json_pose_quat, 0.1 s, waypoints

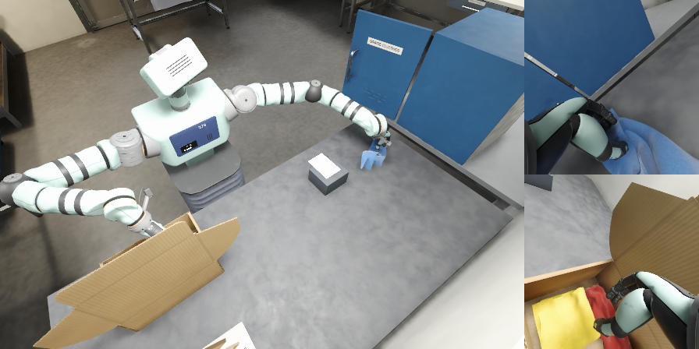R 419 -252 176, -17 -4 -99, 90 39 -17, 35, tips 13 16 104, 18 63 105, 3 64 105. L 456 704 19, 6 -3 -100, 14 -99 4, 33, tips 13 -19 104, 17 -63 105, 3 -66 105. Base. Camera 884 -138 925, -54 28 -79, 54 84 -7
{"right": {"position": [0.419, -0.252, 0.176], "rotation": [0.058, -0.547, -0.833, 0.064], "gripper": 0.035, "thumb": [0.013, 0.016, 0.104], "index": [0.018, 0.063, 0.105], "middle": [0.003, 0.064, 0.105]}, "left": {"position": [0.456, 0.704, 0.019], "rotation": [0.016, 0.997, 0.072, 0.028], "gripper": 0.033, "thumb": [0.013, -0.019, 0.104], "index": [0.017, -0.063, 0.105], "middle": [0.003, -0.066, 0.105]}, "base": [0.000, 0.000, 0.000]}

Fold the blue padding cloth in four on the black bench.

{"right": {"rotation": [0.058, -0.545, -0.834, 0.065], "thumb": [0.013, 0.015, 0.105], "index": [0.018, 0.063, 0.106]}, "left": {"position": [0.456, 0.705, 0.019], "gripper": 0.024, "thumb": [0.013, -0.024, 0.103], "index": [0.017, -0.059, 0.104], "middle": [0.003, -0.063, 0.104]}}
